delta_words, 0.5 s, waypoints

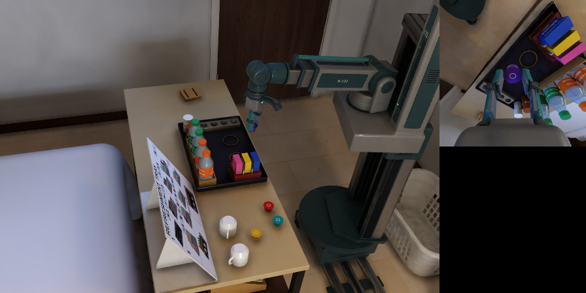R 169 1063 1364, 0 100 0, -51 0 -86, 36. Base. Camera 1225, 2 66 75, 100 -4 0

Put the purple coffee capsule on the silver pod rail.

R left 56 down 68 away 170 tipaway 0 close 3
